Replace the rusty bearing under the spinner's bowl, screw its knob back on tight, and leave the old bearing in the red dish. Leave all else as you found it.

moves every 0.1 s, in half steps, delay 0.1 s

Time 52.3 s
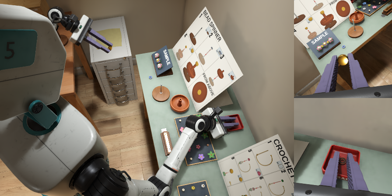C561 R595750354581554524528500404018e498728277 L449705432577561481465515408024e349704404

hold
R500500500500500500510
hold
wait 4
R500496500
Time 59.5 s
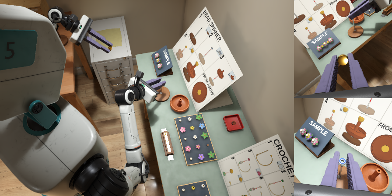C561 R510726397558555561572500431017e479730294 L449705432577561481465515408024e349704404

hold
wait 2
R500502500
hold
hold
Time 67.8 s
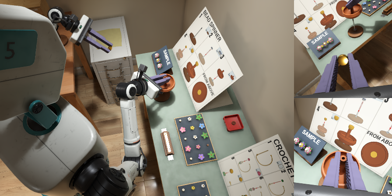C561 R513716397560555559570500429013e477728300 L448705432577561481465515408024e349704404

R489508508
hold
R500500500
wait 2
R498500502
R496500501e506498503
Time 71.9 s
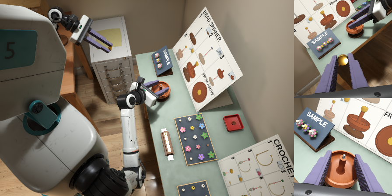C561 R511737399558554561572500431053e476732290 L449705432577561481465515408024e349704404

R500500502500500500540
R500500502500500500540
R500500500500500500525
hold
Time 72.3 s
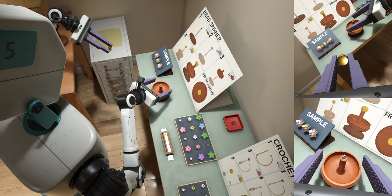C561 R511737399558554561572500431093e476732290 L449705432577561481465515408024e349704404

hold
hold
hold
hold
L505502497500500502500
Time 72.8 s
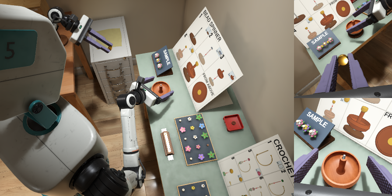C561 R511737399558554561572500431114e475732290 L449705432577561481465515408024e349704404

L516506490501500506500
L532510479504500513500
L554516466506500523500
L572522457509500532500
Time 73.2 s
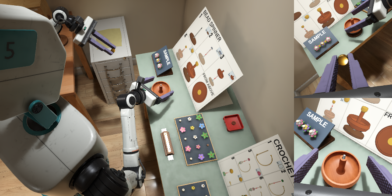C561 R510737399558554561572500431114e475732290 L455707428570570482463514408024e355702408

L578524454509500534500
L578524452509500534500e618482525
L578524452509500536500
L580522452511500536500
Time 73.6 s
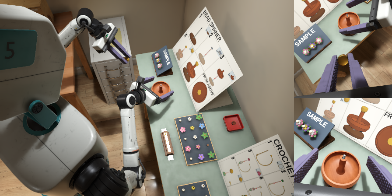C561 R510737399558554560572500431114e475732290 L473713418548587487460509409024e380697414

L580522452511500534500
R500504500 L578522452509500534500
R499518496502500498500 L576520451509498534500
R495534493505500497500 L576520451509498534500
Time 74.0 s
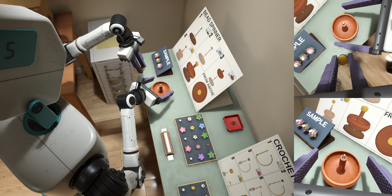C561 R511737399559554561572500430114e475732290 L488717408526596493458505409024e402690412

R491548491507500495500e500508464 L576518453509500532500
R491550493507500493500e512506465 L569520458508500528500
R495542495505500495500e510504475 L552526468505500517500
R498530498 L536530479503500507500
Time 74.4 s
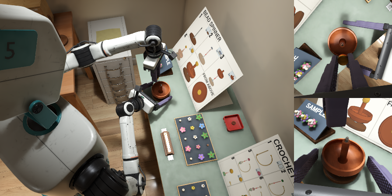C561 R509748397561548563572500430114e476733282 L505723398501600500458500409024e432676397

R498522500 L522530487
R498518500 L513524492500502500500
L507512497
R500502500
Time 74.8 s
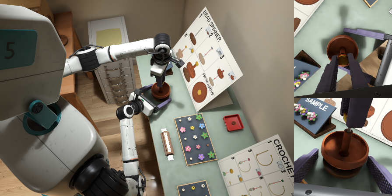C561 R509752397561548563572500430114e476733281 L508727396500600500457500410024e434676393

L500500500
hold
hold
R502502500500500500460
R502502500500500500460
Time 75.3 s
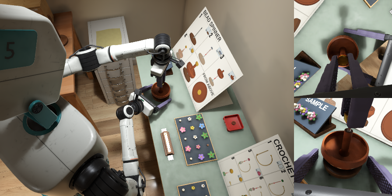C561 R509752397561548563572500430114e476733281 L508727396500600500457500410024e434676393

R500502500500500500460
R500502500500500500468
hold
R500502500
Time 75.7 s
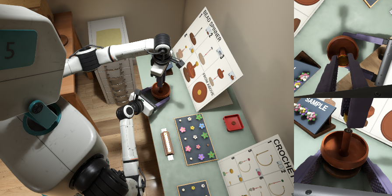C561 R509752397561548563572500430090e476733281 L508727396500600500457500410024e434676393

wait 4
L500506500
L500514500500498500500
L500516500
L500514500
L500510500
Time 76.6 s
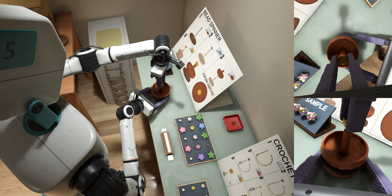C561 R509752397561548563572500430090e476733281 L508730396500600500458500409024e434677393

hold
hold
L500504498498546500500
L500504498498594500500
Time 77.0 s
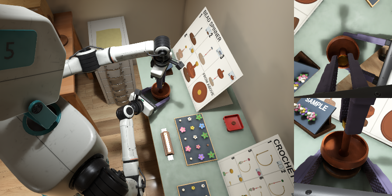C561 R509752397561548563572500430090e476733281 L508730397500600500454500411024e434678393

L500504498500610500500
L500506498500610500500
L500506498498612500500
L500506498498612500500
